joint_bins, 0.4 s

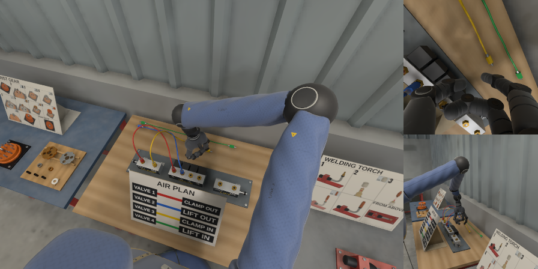R joints 116 7 -121 109 -65 13 -134, 668 50 110, 6 -14 -99, 79 -60 13, 1, tips 0 -20 169, 15 31 178, -15 -25 119. Torso joints 708. Base. Camera 195 -134 1063, 52 19 -84, 33 -94 -1

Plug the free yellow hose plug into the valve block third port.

121 78 102 69 85 160 106 1 128 128 128 128 128 128 128 128 128 128 128 128 128
